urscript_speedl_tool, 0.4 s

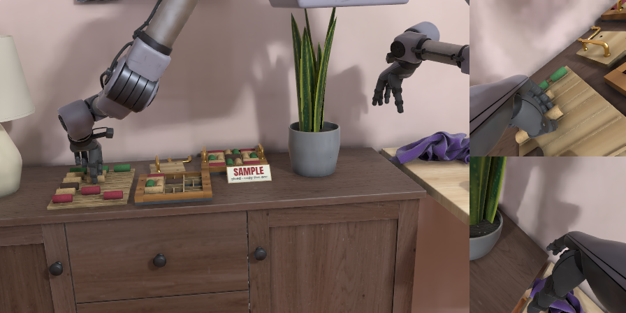R 434 313 1485, -1 100 0, -28 0 96, 96, tips 15 -12 123, 26 105 124, 5 106 125, -16 106 122, -40 102 103. L -407 472 1393, 0 100 0, 10 0 -99, 19, tips 15 -28 125, 22 -63 126, 5 -62 125, -11 -40 66, -27 -37 60. Base. Camera 499, -1 29 96, 100 3 0

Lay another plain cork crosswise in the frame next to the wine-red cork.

speedl(in_tool([0.000, 0.000, 0.000, 0.00, 0.00, 0.00]), a=5) # right
rq_move(0) # right
set_thumb([0.000, 0.000, 0.000]) # right
set_index([0.000, 0.000, 0.000]) # right
set_middle([0.000, 0.000, 0.000]) # right
set_ring([0.000, 0.000, 0.000]) # right
set_little([0.000, 0.000, 0.000]) # right
speedl(in_tool([0.000, 0.000, 0.000, 0.00, 0.00, 0.00]), a=5) # left
rq_move(248) # left
set_thumb([0.002, -0.026, -0.008]) # left
set_index([-0.001, 0.004, -0.004]) # left
set_middle([0.000, 0.012, -0.005]) # left
set_ring([0.001, 0.000, -0.005]) # left
set_little([0.000, 0.000, -0.007]) # left
set_base([0.000, 0.000, 0.000])
